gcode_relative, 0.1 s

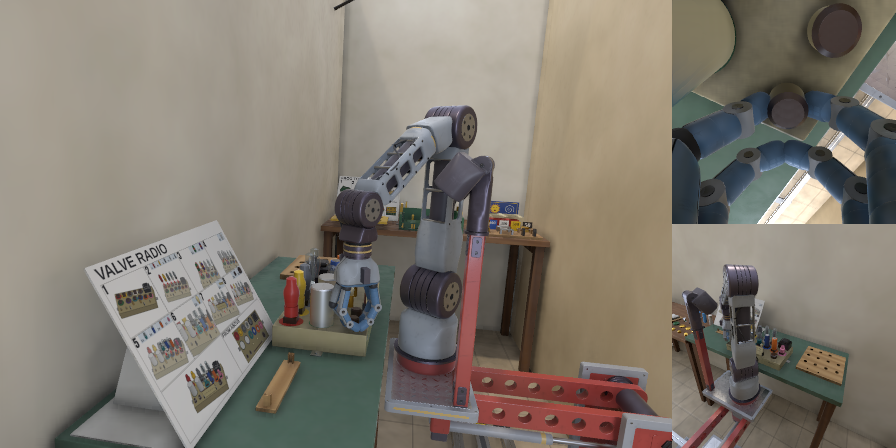R 493 248 52, -2 0 -100, -87 -49 2, 17, tips 19 -14 145, 18 19 146, -18 5 142, -18 -5 142. Base. Camera 409 1128 426, 15 -97 -18, -99 -16 4

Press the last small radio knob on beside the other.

M100 (index) 0.0 1.0 -0.1
M100 (ring) 0.0 -0.9 0.1
